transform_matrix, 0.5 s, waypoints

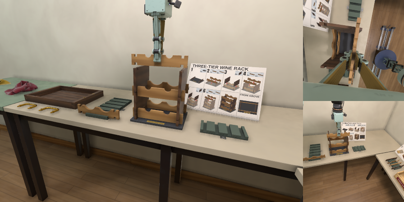R 782 -308 328, 0 0 -100, -100 -1 0, 11. Base. Camera 80 -531 377, 89 32 -33, 34 -94 1
matrix: 0.012 -1.000 -0.001 0.782 -1.000 -0.012 -0.002 -0.308 0.002 0.001 -1.000 0.328; gripper: 0.011
base: 0.000 0.000 0.000

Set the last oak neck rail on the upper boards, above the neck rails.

matrix: 0.012 -1.000 0.001 0.782 -1.000 -0.012 -0.001 -0.308 0.001 -0.001 -1.000 0.314; gripper: 0.000
